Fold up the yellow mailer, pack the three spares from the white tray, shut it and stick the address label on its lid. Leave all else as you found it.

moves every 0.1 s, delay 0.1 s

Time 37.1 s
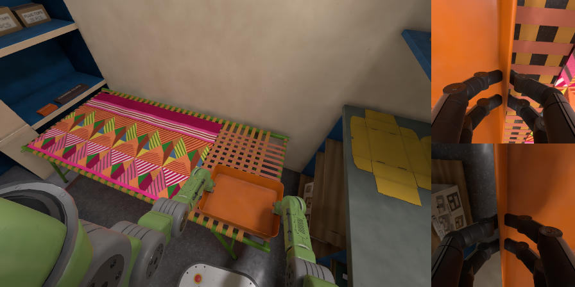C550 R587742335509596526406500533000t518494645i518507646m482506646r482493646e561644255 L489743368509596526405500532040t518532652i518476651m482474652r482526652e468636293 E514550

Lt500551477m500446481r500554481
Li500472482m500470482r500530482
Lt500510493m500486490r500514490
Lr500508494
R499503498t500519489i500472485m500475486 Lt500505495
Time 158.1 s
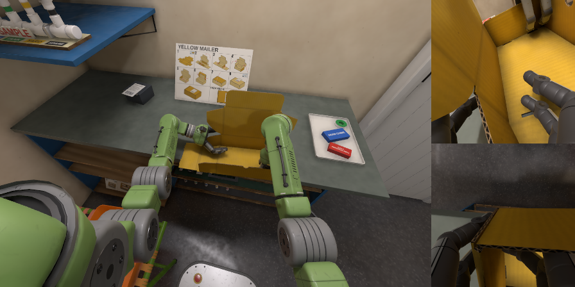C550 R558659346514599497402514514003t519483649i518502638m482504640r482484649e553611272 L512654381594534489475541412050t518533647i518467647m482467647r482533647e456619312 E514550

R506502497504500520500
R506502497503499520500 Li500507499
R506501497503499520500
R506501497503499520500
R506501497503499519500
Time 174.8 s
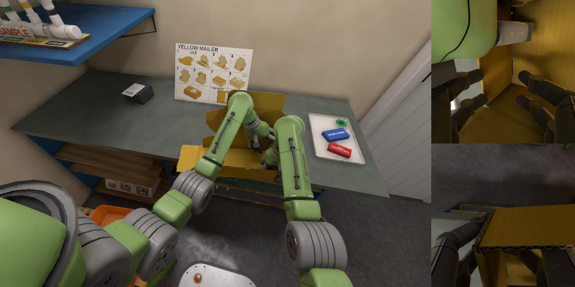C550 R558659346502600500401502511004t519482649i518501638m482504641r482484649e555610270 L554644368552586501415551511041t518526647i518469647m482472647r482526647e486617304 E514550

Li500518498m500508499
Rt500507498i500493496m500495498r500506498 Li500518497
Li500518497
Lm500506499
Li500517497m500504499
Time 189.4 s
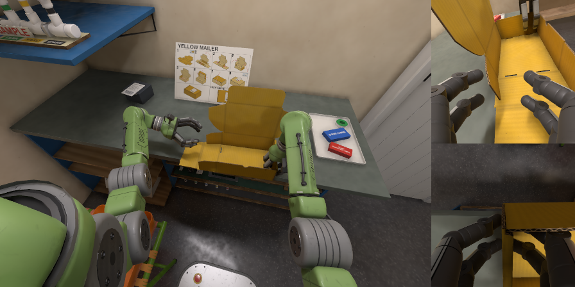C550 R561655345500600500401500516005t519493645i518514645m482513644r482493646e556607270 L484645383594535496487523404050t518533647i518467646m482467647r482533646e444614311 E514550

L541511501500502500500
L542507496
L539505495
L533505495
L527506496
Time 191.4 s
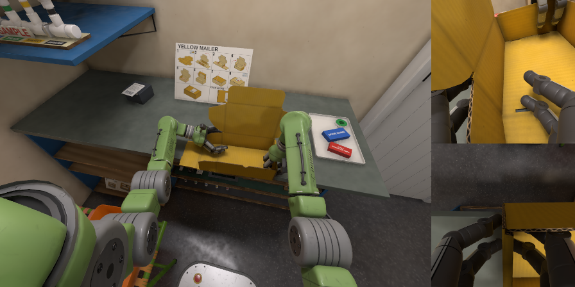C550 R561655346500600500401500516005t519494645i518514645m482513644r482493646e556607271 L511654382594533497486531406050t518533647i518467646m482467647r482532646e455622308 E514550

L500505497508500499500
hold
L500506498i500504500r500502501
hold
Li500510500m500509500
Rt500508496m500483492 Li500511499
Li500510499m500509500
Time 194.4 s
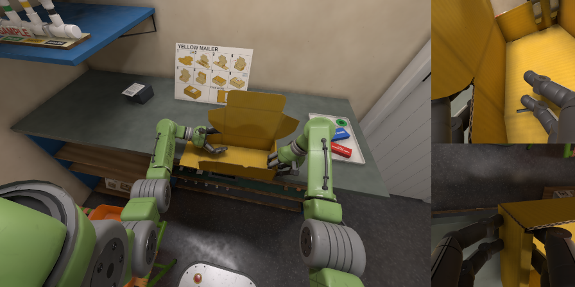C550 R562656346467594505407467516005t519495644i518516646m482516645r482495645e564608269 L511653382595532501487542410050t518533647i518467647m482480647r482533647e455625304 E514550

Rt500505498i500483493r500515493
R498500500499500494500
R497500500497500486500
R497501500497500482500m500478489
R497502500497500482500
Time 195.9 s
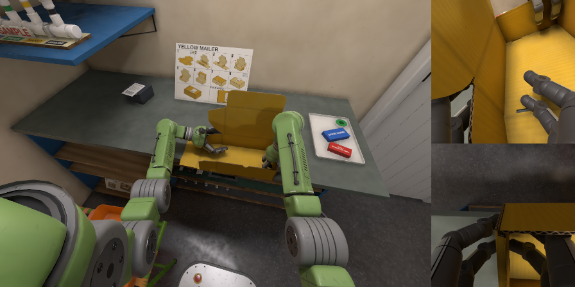C550 R561656346500600500401500517005t519493645i518513644m482513644r482494646e557607271 L511653382595532501487542410050t518533647i518467647m482480647r482533647e455625305 E514550

R504503499503500519500
R503502498503500519500t500507497i500487495r500517492
R503502499503500518500
R503502499503500516500i500485494m500481491r500516493
R502501499502500511500
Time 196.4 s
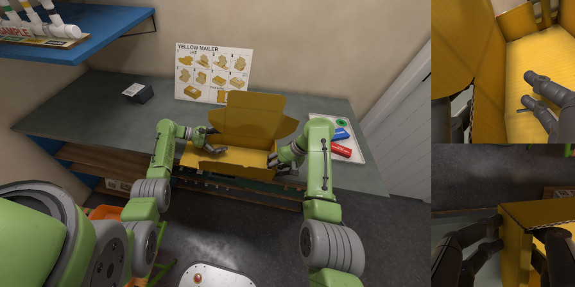C550 R561656346468594506407467516005t519495645i518515646m482515645r482495645e563608269 L511653382595532501487542410050t518533647i518468647m482480647r482533647e455625304 E514550

R501501499500500504500
R499500500499499494500t500505498i500483492r500515493
R498501500497499486500
R497501500497500483500m500478489
R497502500497500482500
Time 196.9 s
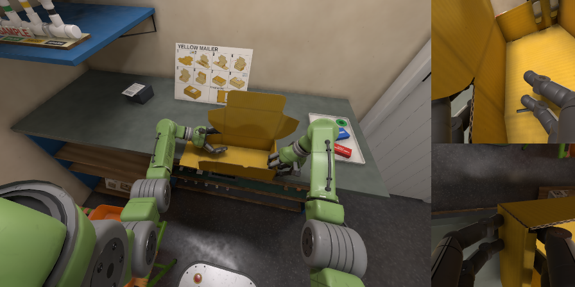C550 R561656346475597504405475516005t519495645i518515646m482515645r482495645e561608269 L511653382595532501487542410050t518533647i518467647m482480647r482533647e455625304 E514550

R497503500496500482500
R497503500496500481500
R498504500496500480500i500486495m500481491
R498505500497500481500
R499505499498500488500
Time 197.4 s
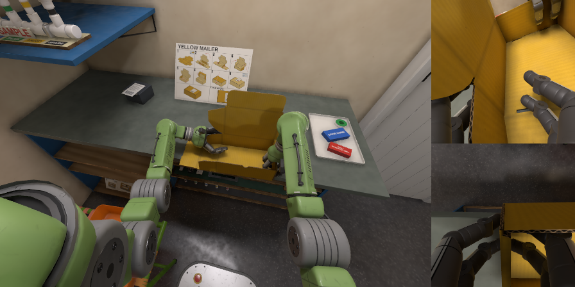C550 R561656346513599498402513517004t519493646i518513644m482513643r482493646e553607272 L511653382595532501487542410050t518533647i518467647m482480647r482533647e455625305 E514550

Rt500508497i500488496m500484493
Ri500489496r500518491
hold
hold
R502503499501500508500t500506497i500492498m500487495r500515493
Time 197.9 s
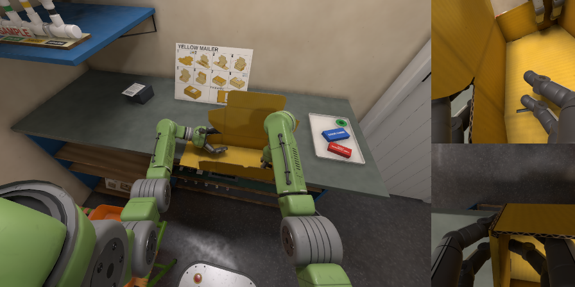C550 R561656346517599498403517517004t519493646i518513644m482512643r482493646e552607272 L511653382595532501487542410050t518533647i518467647m482480647r482533647e455625305 E514550

R502501498502500515500t500505497i500493498m500489496r500513493
R503500498503500518500t500505498i500495499m500490497r500512495
R503499499503500519500t500504498m500491497r500511495
R503499499503500519500m500491497
R503499499503500518500t500503499i500495498m500491497r500510496
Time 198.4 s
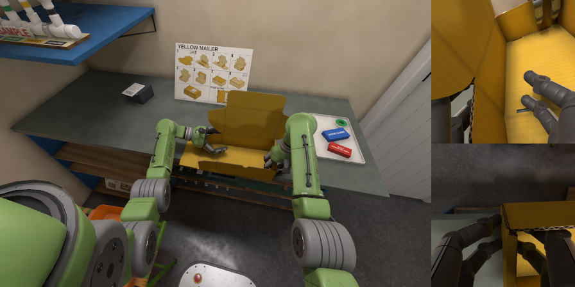C550 R561655346486599502402486517006t519493646i518514645m482514645r482493646e559607269 L511653381595532501487542410049t518533647i518468647m482480647r482533647e455625304 E514550

R502500499503500514500m500491497r500509496
R501501500m500491496
R499502500500500500500t500502499r500508497
R498502500499500494500
R498502500498500491500
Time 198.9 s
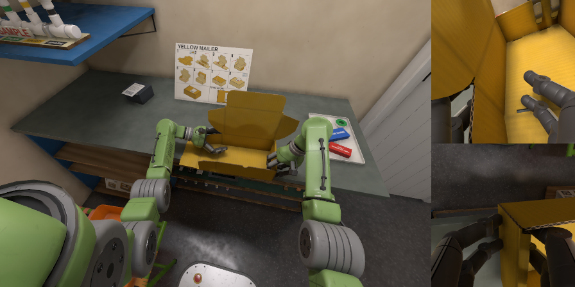C550 R561656346478597504404478517006t519493645i518515646m482515645r482493646e560607269 L511653381595532501487542410049t518533647i518468647m482480647r482533647e455625304 E514550

R498502500498500489500
R497503500497500488500
R497504500497500488500
R498504500498500489500
R498505500498500489500
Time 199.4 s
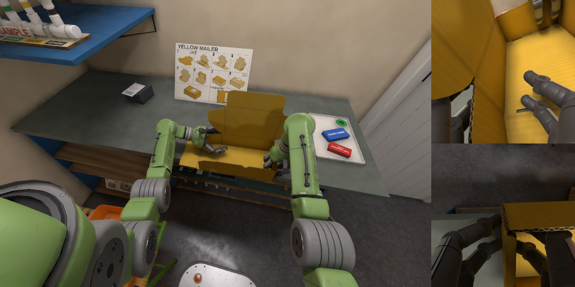C550 R561656346499600501402499517006t519493646i518514645m482514644r482493646e556607270 L511653382595532501487542410050t518533647i518468647m482480647r482533647e455625305 E514550

R498505500497500488500
R498505500497500488500i500496499m500493498
R498505500498500490500
R499505500498500493500
R500505499499500496500
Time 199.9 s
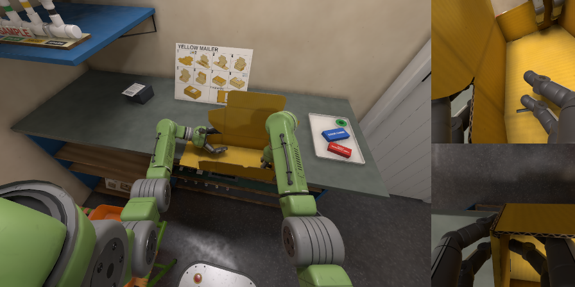C550 R560656346517599497403517517006t519492646i518513644m482513643r482492647e552607272 L511653382595532501487542410050t518533647i518467647m482480647r482533647e455625305 E514550

R500505499499500498500
hold
hold
R500505499500500503500t500506498i500494499m500492498r500513494
R501504499500500506500t500514494i500484494m500483493r500523488e505505498 Le500501499
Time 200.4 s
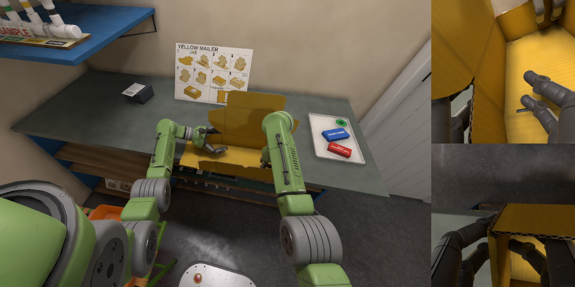C550 R560656346517598498403517517006t519492646i518513644m482512643r482492647e552607272 L511653382595532501487542410050t518533647i518467647m482480647r482533647e455625305 E514550

R501505499501500510500t500521488i500475487m500473486r500533479
R502505499502500513500i500474486r500533478
R502506498502500516500
R502507498502500518500m500472485r500532479
R502508499503500519500r500531480
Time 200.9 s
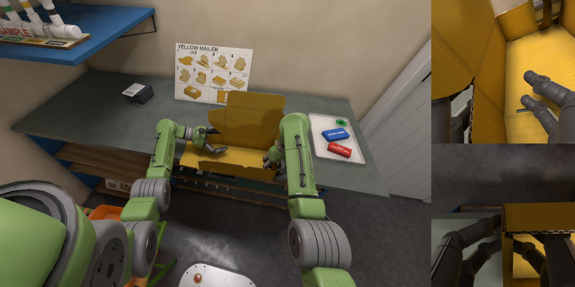C550 R561656346490599502402489517003t519495644i518513645m482513644r482495645e557608270 L511654382595532501487542410050t518533647i518467647m482480647r482533647e455624305 E514550

R502508498503500519500t500518490r500530481
R502508498502500518500
R501508499502500516500t500516491i500471484m500469482r500529482
R500507499501500511500
R499507499500500504500t499515492i500469482m500468482r500528483
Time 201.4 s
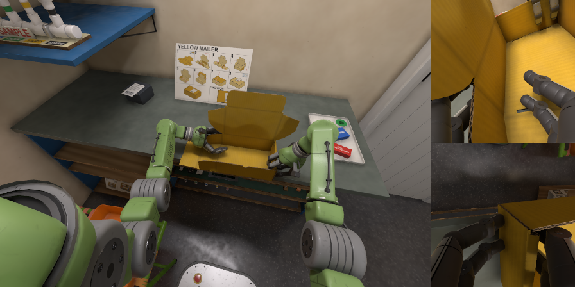C550 R561657346465594507408465516003t519497643i518516646m482516645r482496644e563609268 L511654382595532501487542410050t518533647i518467647m482480647r482533647e455624305 E514550

R497507499498500495500
R496507500496500488500
R495507500496500485500t500514493i500468482m500466480r500527484
R495508500496500484500
R495509500496500483500
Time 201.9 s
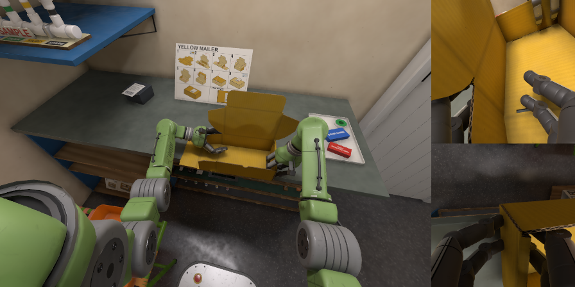C550 R561657346486599503403485517003t518495644i518514645m482514644r482495644e559608270 L511654382595532501487542410050t518533647i518467647m482480647r482532647e455624305 E514550

R495510500496500482500t500518489i500471484m500471485r500530481
R495511500495500481500
R496512500495500481500
R497512499497500488500
R499511499499500497500
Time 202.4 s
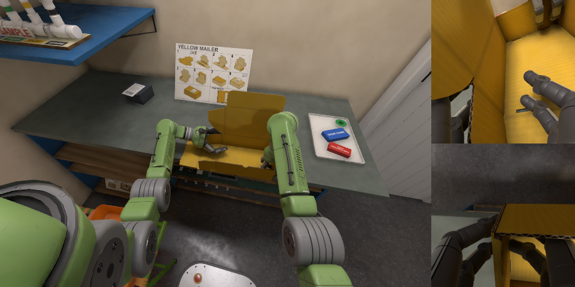C550 R561657346517599498403517517003t519493645i518512643m482512642r482493646e553608272 L511654382595532501487543410050t518533647i518467648m482480647r482532647e455624305 E514550

R501511499500500509500
R502510498502500518500
R503510498503500521500
R503509498502500520500
R502509498502500518500
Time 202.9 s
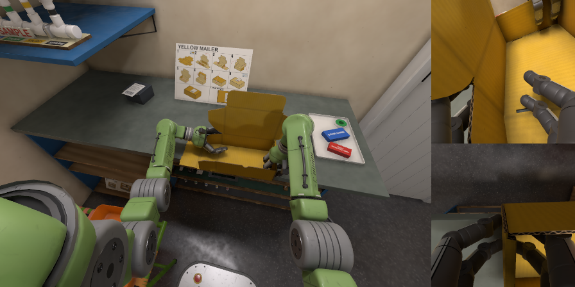C550 R561657346489599503402489517003t519495644i518513644m482513644r482495645e558608270 L511654382595532501487542410050t518533647i518467647m482480647r482532647e455624305 E514550

R501508499502500517500
R501507499502500516500
R501507499501500514500t500518491i500470483m500470484
R500506499500500509500t500517491i500469482m500469482r500529482
hold
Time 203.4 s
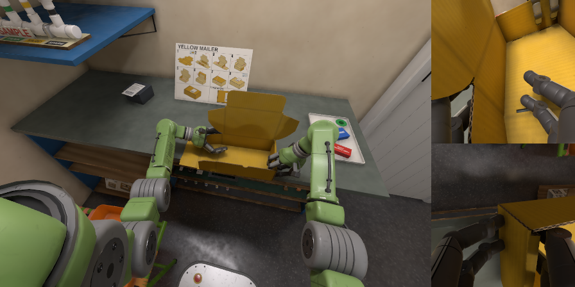C550 R561657346466594507408465516003t519496643i518515646m482516645r482496644e563608268 L511654382595532501487542410050t518533647i518467647m482480647r482532647e455624305 E514550

R497506499498500495500t500516491i500467480m500467481
R496507499497500488500
R495507500496500485500
R495508500496500484500i500468481r500528483
R495509500496500483500
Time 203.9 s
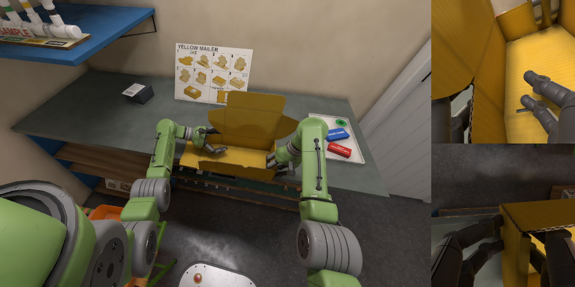C550 R561657346486599503403485517003t519495644i518514645m482514644r482495644e559608269 L511654382595532501487542410050t518533647i518467647m482480647r482532647e455624305 E514550

R495509500495500482500t500518490i500471484m500471485r500530481e486507505 Le500502498
R496510500495500481500
R496511500496500481500
R497511499497500488500
hold
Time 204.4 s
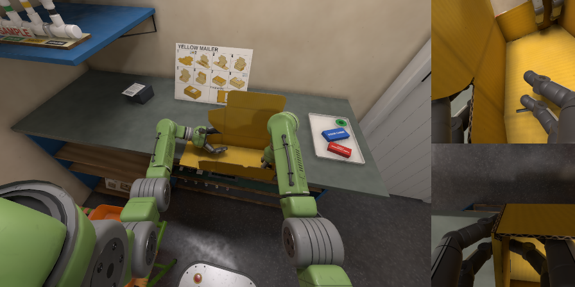C550 R561656346517599498403517517003t519494645i518512643m482512643r482494645e553608272 L511653382595532501487543410050t518533647i518467647m482480647r482532647e455624305 E514550

hold
Li500496500m500491500r500501500
Li500493500r500501500
Li500491500m500491500
Li500494500m500494500r500501500
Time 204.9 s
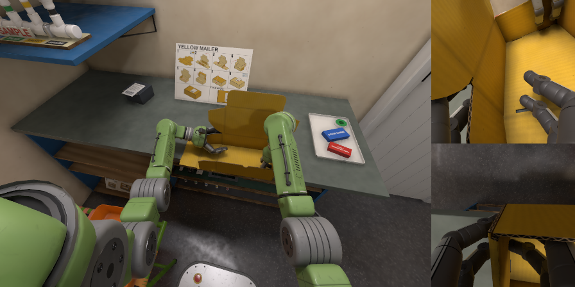C550 R561656347517599498403517517003t519494645i518512643m482512643r482494646e552608272 L511653382595532501487543411056t518533647i518461648m482472647r482531647e455624305 E514550

Li500501500
Li500504500
hold
Li500503500
hold
hold
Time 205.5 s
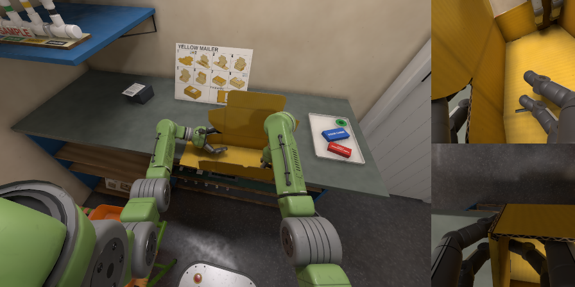C550 R561656347517599498403517517003t519494645i518512643m482512643r482494646e552608272 L511653382595532501487543411054t518533647i518463648m482469647r482530647e455624305 E514550

R501510499500501507500
R502509498501501515500
R503509498502500519500
R503508498503500521500
R503508498503500523500
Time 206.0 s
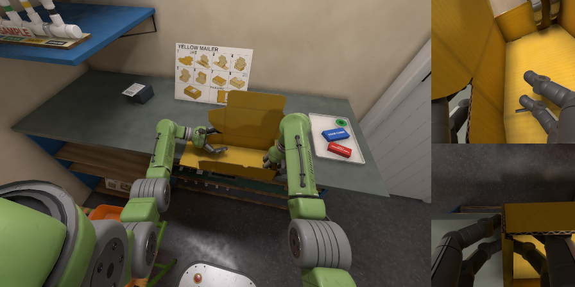C550 R561656346492600502402491518003t519494644i518513644m482513644r482495645e558608270 L511653382595532501487543411054t518533647i518463648m482469647r482531647e455624305 E514550

R503507499503500522500i500471484m500471484
R501504499502500514500
R499502499t500517491i500468482m500468482r500529483 L500506500501501500500
R498501499499500499500 L500502501494503501500
R498500499498500496500 L497498502488504503500
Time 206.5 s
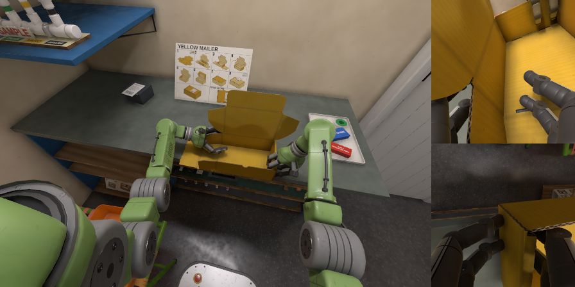C550 R561656346473596505405473517003t519496644i518515645m482515645r482496644e561608268 L511654381594533498485539409054t518533647i518463648m482469647r482530647e455623306 E514550

R498500499499500497500 L485492503491503502500
L471488502
R499500498500500500500i500467480m500467481r500528483 L458490501500501500500i500499499
L451491501
L450488497502499502500
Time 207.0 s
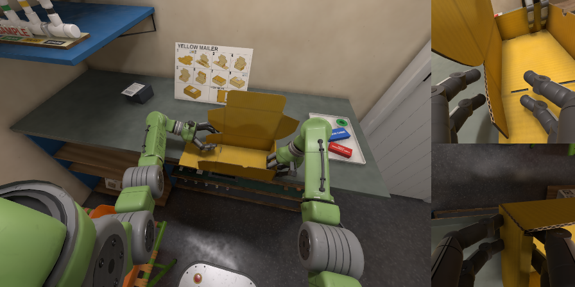C550 R561656345476597504405476518003t519496644i518515645m482515645r482496645e561608267 L494649382594534493482531407054t518533647i518463647m482469647r482532647e448616311 E514550

L456483491505499505500
L474478485510508510500
L494476481516518515500
Rt500516491m500467480r500527484 L507476480521523518500
L512477480525524518500
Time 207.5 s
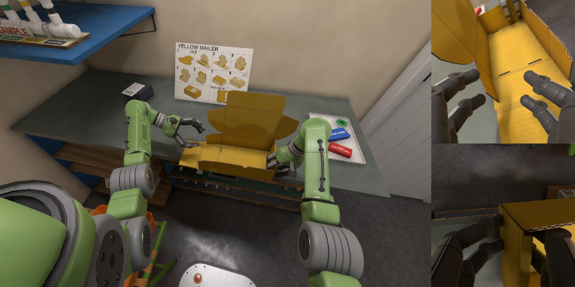C550 R561656345476597504405476518003t519495644i518514645m482515645r482496645e561608267 L483638374580558486453547425055t518533647i518462647m482469647r482532647e446611307 E514550

L519479483528523518500
Re501501502 L526481486528521518500e524491486
L535484489523519519500
L541486492517518520500
L545488494516518521500
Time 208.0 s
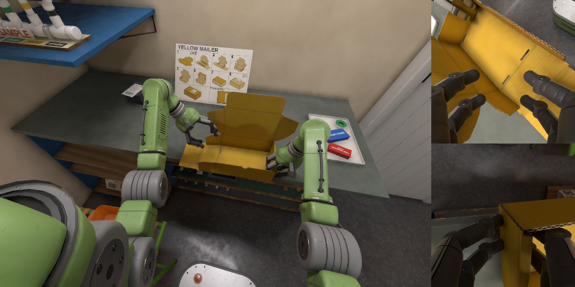C550 R561658345476597504405476518003t519495644i518514645m482515645r482496645e561609268 L497633369553584492419548466055t518533647i518462647m482469647r482532647e460608302 E514550

Rt500515492i500467479m500466479r500526485 L547487494517518521500
L550490494516517519500
L553494495514516517500
L553499496511514515500
L552502497508511511500
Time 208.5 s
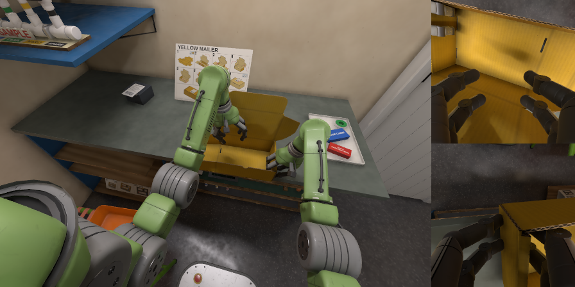C550 R561657345476597504405476518003t519495644i518514645m482514645r482495645e561609267 L522629367521598505402520504055t518533647i518462647m482469647r482532647e481605303 E514550

L551505499506508508500
L549507499504507507500
L547509499502506506500
Rt500515492i500467478r500526486 L544509499501505505500
L537510497500503503500
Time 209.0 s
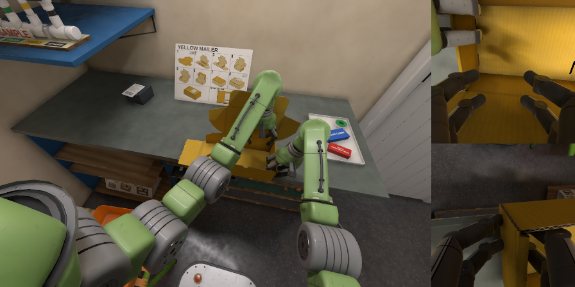C550 R561657345476597504405476518003t519495644i518514645m482514645r482495645e560609267 L548633367507599508402506518055t518533647i518462647m482469647r482532647e500602307 E514550

L527509496498501501500
L513506497
L503502500
L498501500
hold
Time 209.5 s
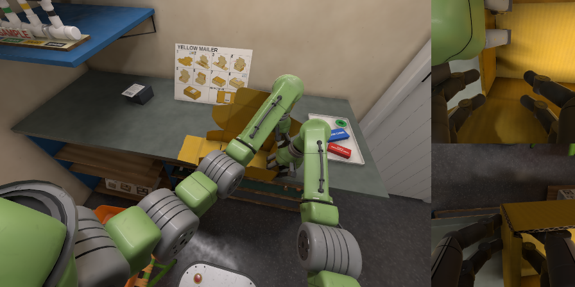C550 R561657345476597505405476518003t519494645i518513644m482513644r482494645e560609267 L556636366506600506402504519055t518533647i518462647m482469647r482532647e504599308 E514550

Lt500497500i500503500m500503500r500497500
R499501499499500499500 L498502500500499497500t500495500i500508500m500505500r500495500
R499502499499501497500 L497505500499499495500t500495500i500511500r500495500
R498502499499501495500 L497507500499500494500t500495500i500505500r500496500
R497503499498500494500 L499506500500501495500t500497500i500505500
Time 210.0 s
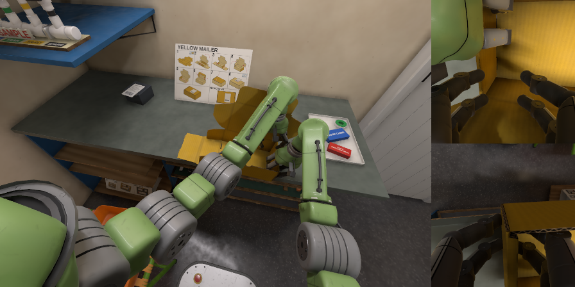C550 R561657345481598504404480519003t519494645i518513644m482513644r482494646e559609267 L556638367512599506402511518040t518528647i518471647m482473647r482527647e502603308 E514550

R498503499498500494500 L500506500500501495500t500496499i500505499m500507499r500493499
R499503499499500496500 L500505500499501495500t500499500i500503500m500501500r500499500
Lt500501500i500501500m500499500r500501500
Ri500470481m500469480
R499504499499500500500 Lt500501500
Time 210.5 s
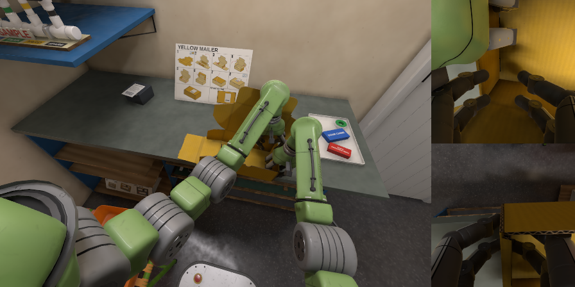C550 R561657345487599503403487519003t519493645i518512643m482513643r482494646e558609268 L556640367518598505403516519036t518526646i518474647m482475647r482525647e500606307 E514550

hold
R499503499 L499500500
R498502499
R498500499
R497500499
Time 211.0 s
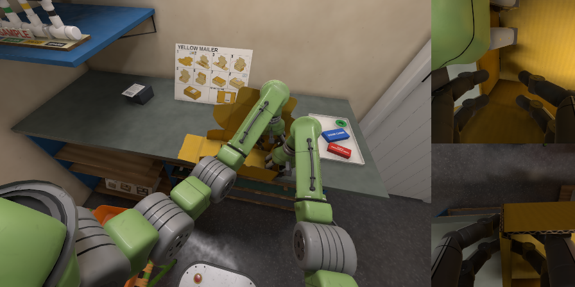C550 R561657345487599503403487519003t519493645i518512643m482512643r482494646e558609268 L556640367517598505403516519036t518526646i518474647m482474647r482526647e500606307 E514550

R497500499500500499500
R497500499
hold
hold
hold
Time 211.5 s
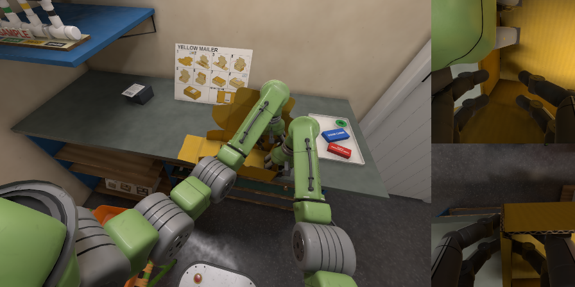C550 R560657345489599503402488519003t519493645i518512643m482512643r482494646e558609268 L556640367517598505403516519036t518526646i518474647m482474647r482526647e500606307 E514550

L499502498498500496500
L500504497497500493500
L500505497497500494500
L501504498499500496500
L500504499
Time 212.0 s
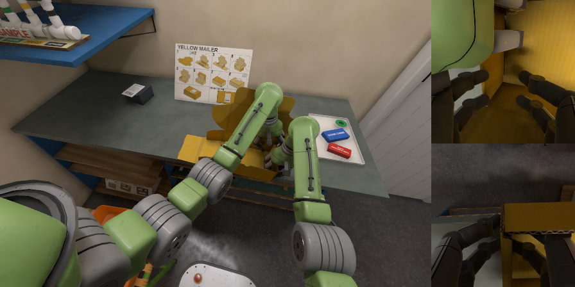C550 R560657345489599503402488519003t519493645i518512643m482512643r482493646e558609268 L557642366525597501405525519036t518526646i518475646m482474647r482526647e497608307 E514550

L499504499500500500500
Rm500470481r500529483 L497502500500500502500
R498501500 L495500500500500504500
L494498500501500504500i500498500
R498500500 L495498500501500504500i500499500
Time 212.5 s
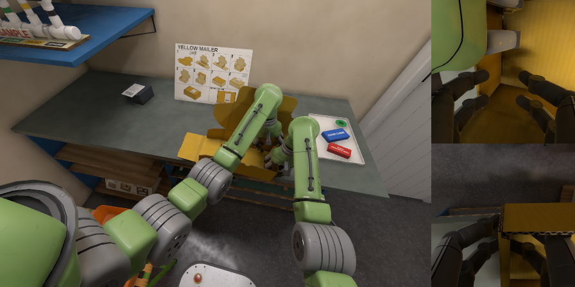C550 R560657345489599503402488519003t519493645i518512643m482512643r482493646e558609268 L555643366522598502404521519036t518526646i518474646m482474647r482526647e498608307 E514550

L496501500501500504500
L498503500
R498501499 L498505499
L498505499
L498504499
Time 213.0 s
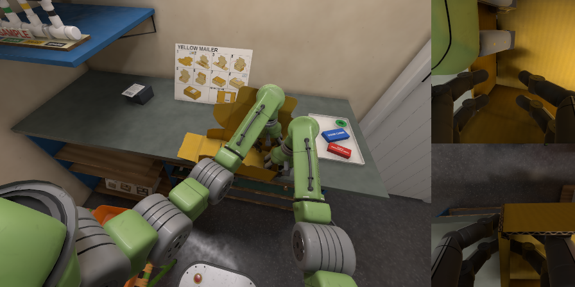C550 R560657345489599503402488519003t519493645i518512643m482512643r482493646e557609268 L554645367518598502403517519036t518526646i518474646m482474647r482526647e498608307 E514550

L499503499
hold
hold
hold
L498495500500501497500
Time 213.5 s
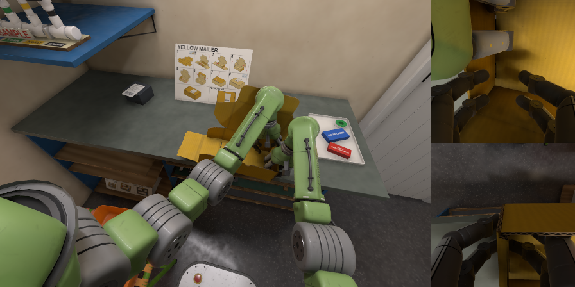C550 R560657345489599503403488519003t519493645i518512643m482512643r482493646e557609268 L554646367518598502403517519036t518526646i518475646m482474647r482526647e498608307 E514550

L496491501499502494500i500499501
R498500499499500500500 L496488501498502491500
R499500499499501498500 L497488500498501490500
R498501499499501495500 L499492499498500490500i500501500
R496501500498500493500 L500497498498500491500
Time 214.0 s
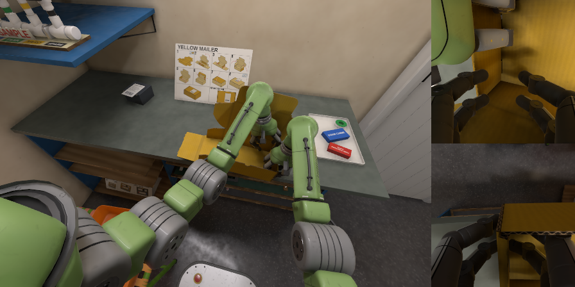C550 R560657345492600502402492520003t519493645i518512643m482512643r482494646e557609268 L554641367533594499408532521037t518526646i518474647m482474647r482526647e493610307 E514550

R496501500498500493500 L501500499498501494500
R496501500498500493500 L502501500
L502501499
L501501499
hold
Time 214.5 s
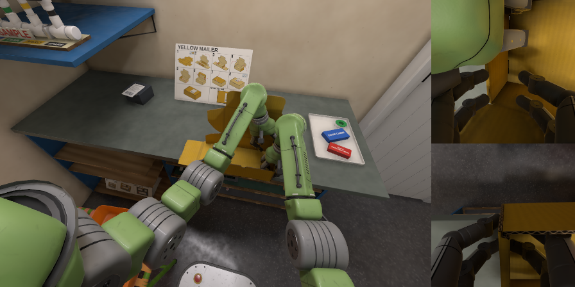C550 R559657345502600500402502520003t519493645i518512643m482512643r482494646e555608269 L555642367538593497410537521036t518526646i518474647m482474647r482526647e492611308 E514550

hold
L499500499
hold
hold
L500501499
L501503498
